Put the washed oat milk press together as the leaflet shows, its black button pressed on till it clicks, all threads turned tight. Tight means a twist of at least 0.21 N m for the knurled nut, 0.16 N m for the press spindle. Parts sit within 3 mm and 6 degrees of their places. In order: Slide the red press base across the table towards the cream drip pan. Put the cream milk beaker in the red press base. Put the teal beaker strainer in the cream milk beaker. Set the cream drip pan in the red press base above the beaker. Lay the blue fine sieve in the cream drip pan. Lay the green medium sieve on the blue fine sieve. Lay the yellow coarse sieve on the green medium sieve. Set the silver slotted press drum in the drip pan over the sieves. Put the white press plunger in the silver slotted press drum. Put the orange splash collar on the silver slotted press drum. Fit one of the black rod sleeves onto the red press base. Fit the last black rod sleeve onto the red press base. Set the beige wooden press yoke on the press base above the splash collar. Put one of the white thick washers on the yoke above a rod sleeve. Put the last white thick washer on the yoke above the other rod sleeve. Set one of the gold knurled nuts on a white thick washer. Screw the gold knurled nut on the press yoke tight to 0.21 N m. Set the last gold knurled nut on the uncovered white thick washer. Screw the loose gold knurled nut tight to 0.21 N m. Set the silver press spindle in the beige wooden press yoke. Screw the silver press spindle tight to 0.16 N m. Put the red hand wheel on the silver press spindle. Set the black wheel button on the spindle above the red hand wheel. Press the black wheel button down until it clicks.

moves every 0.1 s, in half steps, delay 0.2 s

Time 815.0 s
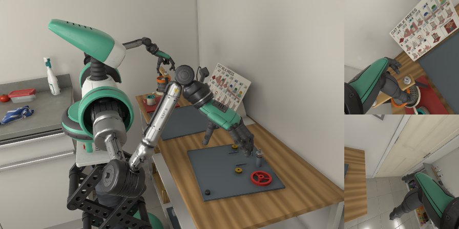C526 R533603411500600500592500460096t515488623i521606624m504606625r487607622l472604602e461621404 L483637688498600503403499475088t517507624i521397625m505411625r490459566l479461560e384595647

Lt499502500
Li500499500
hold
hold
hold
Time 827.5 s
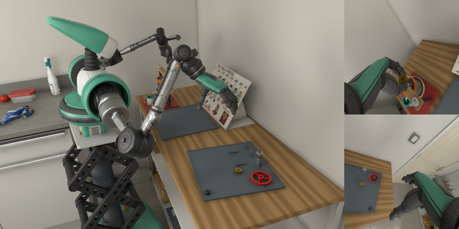C526 R534603469500600500597500476096t515488623i521606624m504606625r487607622l472604602e464621450 L489626702499600500483500401023t515473624i524436625m506435625r490457556l478458551e404606683

Rt546586463i505529479m500538482r496528485l492513489
Rt503588452i504525478m500535480r496530480l490515487
Rt484558466m501518488l492513487
Rt482526485i501504496m501507493r499507494
Rt491505499i498493508m500499501r500499501l498505495
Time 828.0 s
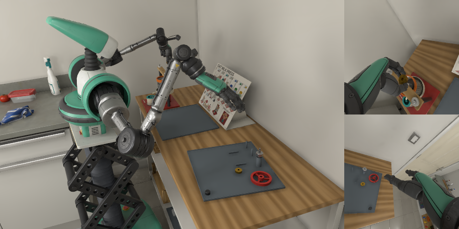C526 R534603469500600500597500476051t580574591i526637605m504644611r484633609l465613596e464621450 L489626702499600500483500401023t515473624i524436625m506435625r490457556l478458551e404606683

Rt495491507i491465526m499474515r501482513l498501498
Rt490477512i491434529m499421513r503438517l503469514
Rt480463510i494424519m502400476r506407487l512430504
Rt469455499i498441505m503424456r506421454l516424475 Li499505499m500507497
Rt473466495r504460449l511450459
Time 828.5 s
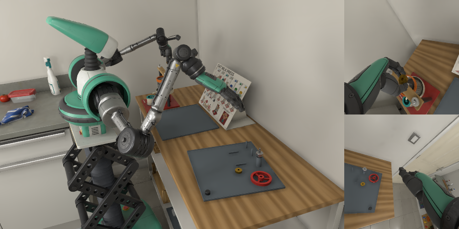C526 R534603469500600500597500476009t556592584i519612621m503619622r484619616l461614594e464621450 L489626702499600500483500401023t515473624i524436625m506435625r490457556l478458551e404606683

Rt483480493i499489498l506484469
Rt493492498i500496499m500499493r500499491l503499489
R500500500t497497498i500496499m500500495r500500497l501500495 L498498501
R501512517502496499500t497497498i500498499l500501496 L490496516500498500500
R503530536502490499500t498498499i500497499 L477494535500494500500
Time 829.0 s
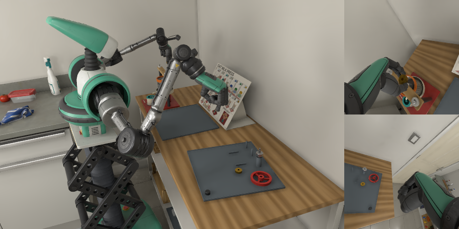C526 R534603469500600500597500476000t524547582i516553626m506543578r490540568l477538564e464621450 L489626702499600500483500401023t515473624i523436625m506435625r490457556l478458551e404606683

R507550558504484498500t498499498i500497499 L460494562500488500500
R509562577503478497500 L446494584500482500500
R510570588505476496500 L440492594499480498500
R510570588505476496500i500501500 L441492591499480498500
R509570586505476497500 L449498576500482500500
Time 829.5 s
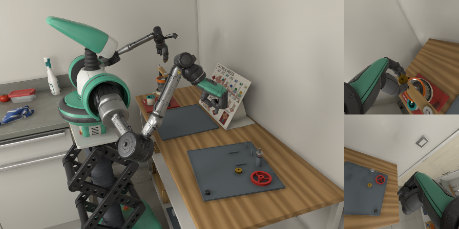C526 R535612480501600501599499486000t521544580i517547624m506544574r490540566l477539560e463627451 L482625713499600500491500400023t515473624i523436625m506435625r490457556l478458551e399605684

R507570587505476497500 L461506558502486499500e478496504
R503568589507476497500i500502501 L475514536502492499500
R498566591506474495500i500502501e489520505 L487518519
R491562595506474495500 L496514506
R487558596507474497500 Lt500491498m500505498
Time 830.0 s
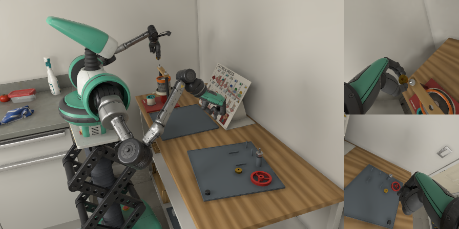C526 R537631503503600506600496507000t521544580i518546624m506544574r490540566l477539560e461636454 L470626731500600500505500400023t515473624i523436625m506435625r490457556l478458551e392605685

R481554597507476497500 L499500498t500492498i499504499m500504498
R476550597505476496500
R470546597505474496500
R466542597506474495500 Lm500504499
R458538596506474495500
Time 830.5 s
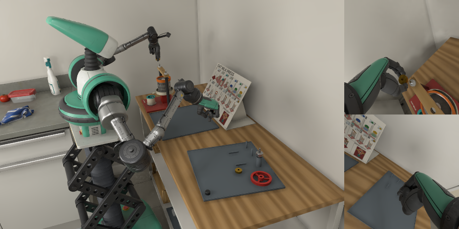C526 R533646528504599511595493529000t521544580i518548624m506544574r490540566l477539560e461638455 L470628732500600500505500400023t515473624i523436625m506435625r490457556l478458551e391605685

R454532596506476495500
R450528598505476497500
R448524597505476497500
R445524596505476496500
R442522595506476495500
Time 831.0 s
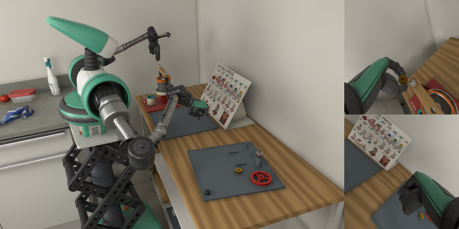C526 R522655553505599516586488549000t521544580i518548624m506544574r490540566l477539560e467638459 L470628732500600500505500400023t514473624i523436625m506435625r490457556l478458551e391605685

R442522595507476497500
R444522594505476497500
R445522596505478496500
R445522596505478496500
R442524595505476497500
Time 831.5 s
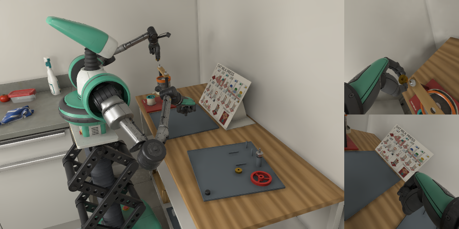C526 R508661578504598521573483566000t521544580i518548624m506544574r490540566l477539560e473651474 L470628732500600500505500400023t514473624i523436625m506435625r490457556l478458551e391605685

R442524593505476497500
R443522592506476495500
R444522594506478495500
R444524594505478497500
R444524594505478497500
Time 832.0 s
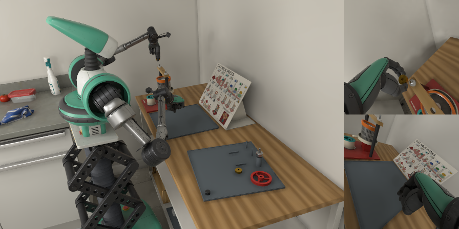C526 R493668603502597525558478579000t521544580i518548624m506544574r490540566l477539560e475661493 L470628732500600500505500400023t514473624i523436625m506435625r490457556l478458551e391605685

R444524594505478497500
R444524594505478497500
R444524594505480497500
R446524593505480497500
R446524593505480497500e490496575
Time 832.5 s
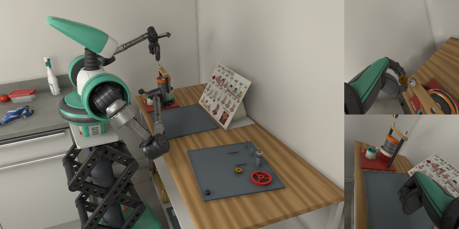C526 R479674627499596529540474588000t521544580i518548624m506544574r490540566l477539560e473666513 L470628732500600500505500400023t514473624i523436625m506435625r490457556l478458551e391605685

R446526593504482498500e489492576 Lt502492498m500505498
R447526595504484498500
R447526595505484497500
R446530593505484497500e493472576
R449532590504486498500e511452576
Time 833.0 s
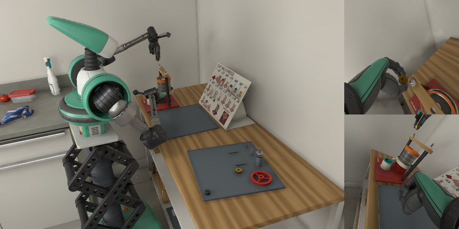C526 R464680652497595531524471592000t521544580i518548624m506544574r490540566l477539560e469665533 L470628732500600500505500400023t515474624i523436625m506435625r490457556l478458551e391605685

R459534578504488498500e517446569
R468534563504490500500e510452559
R480534542503494501500e506464541
R489528523501496502500e505474526
R497518508e505486511 Lt500492499m500504499
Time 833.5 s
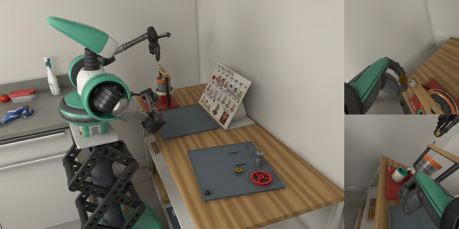C526 R452689674495594533511468594000t521544580i518548624m506544574r490540566l477539560e470654552 L470628732500600500505500400023t516474624i523436625m506435625r490457556l478458551e391606685

R503508501
hold
hold
hold
L501502497
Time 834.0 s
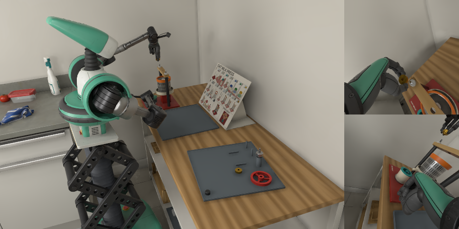C526 R450693677494594533510467594000t521544580i518548624m506544574r490540566l477539560e470651555 L470628732500600500505500400023t515474625i523436625m506435625r490457556l478458551e392606685

L505504496
L506506495501498497500
L506508495
L505508496501500497500
L505506496
L503506497
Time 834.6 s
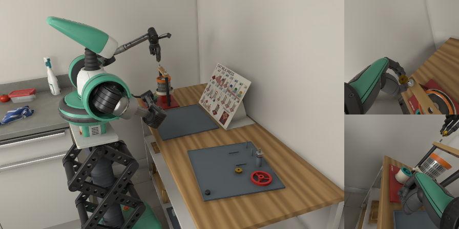C526 R450693677494594533510467594000t521544580i518548624m506544574r490540566l477539560e471651555 L471629731501600500506500400023t515474625i523436625m506435625r490457556l478458551e392606685

L503506497
L501506497
L501506497
L499508498
L500510500t500490497i500504499m500505498
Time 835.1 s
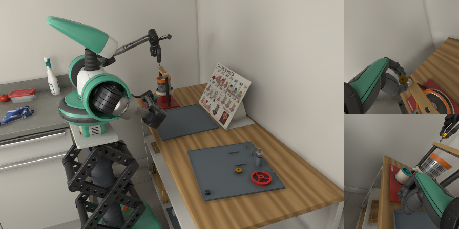C526 R450693677494594533510467594000t521544580i518548624m506544574r490540566l477539560e471651555 L472631730502600501505500400023t515474625i523436625m506435625r490457556l478458551e392607685

L500510500t500489497
L500510500t500488497i500505499m500506498
L499508498
L500508500
L500510500
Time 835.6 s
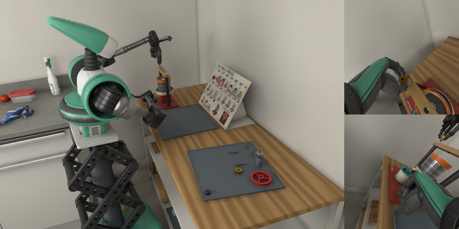C526 R450693677494594533510467594000t521544580i518548624m506544574r490540566l477539560e471651555 L472634730502600500505500400023t515473624i524436625m507435625r490457556l478458551e391608685

L500510500
hold
hold
R500504500 L500504500
R500518500
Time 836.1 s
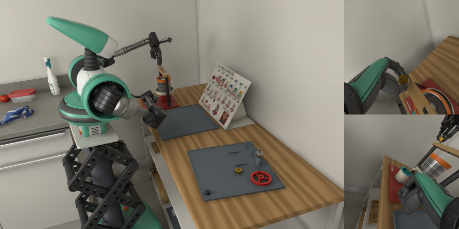C526 R450693677494594533510467594000t521544580i518548624m506544574r490540566l477539560e471651555 L472636730502600501505501400023t514473624i524436625m507435625r490457556l478458551e391609685

R498528501
R498526501 Lt502489498
R500516500
R500518500i499501500
R500522500
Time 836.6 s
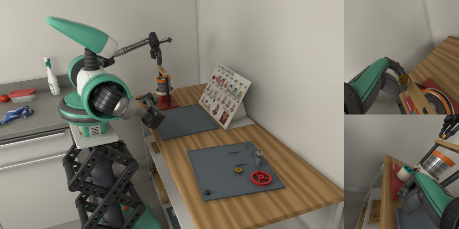C526 R450697677494594534510467594000t521544580i518547624m506544574r490540566l477539560e469652555 L472636730502600501505501400023t514473624i524436626m507435625r490457556l478458551e391609685

R502524499
R502526499
Ri499503501
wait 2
L502502504
Ri499504501
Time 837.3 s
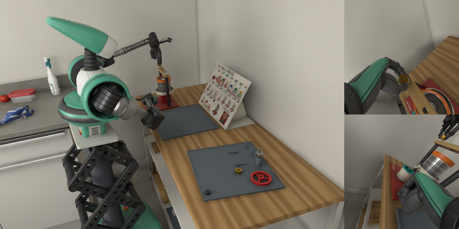C526 R450697677493593535509465593000t521544580i517546624m506544574r490540566l477539560e469652555 L472636730502600501505501400023t515472624i524436626m507434625r490457556l478458551e391609685

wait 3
Lt503490497i499506498m499507497
Ri499505502
hold
Lt502492498i499505499m500506498
R502528499 Lt500497500i500502500m500502500
Ri499505501 Lt499500500i500499500m500499500
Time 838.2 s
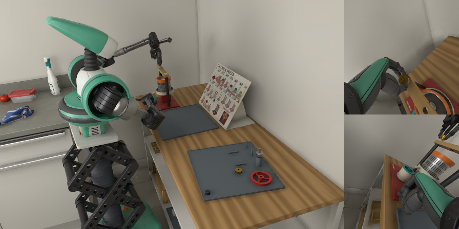C526 R450697677493593535509466593000t521544580i517546624m506544574r490540566l477539560e469652555 L472636730502600501505501400023t516473624i524436625m506435625r490457556l478458551e391609685

Ri499506501 Lt500501500i500499500m500499500
Lt500502500i500498500m500498500
R502528499 Lt500503500i500498500m500498500
Ri499507502 Lt500505500i500494500m500495500r500500501l500500501
Lt500505500i500494500m500494500r500500503l501502503
Lm500496500r500501504l501503504
Ri499507502 Lr500502507l500501503
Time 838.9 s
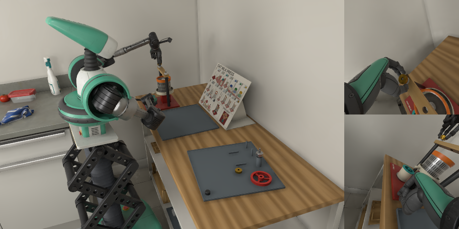C526 R450697677493593535509465593000t521544580i517547624m506544574r490540566l477539560e469652555 L472636730502600501505501400033t515477624i524430626m506430625r490457556l478458551e391609685

L501504506r500501504l500501502
L500506513499500503500r500499504l500500502
Ri498508502 L497506521497500503500r500500502
Ri498509502 L485506525l500500502
L474504525r500501501
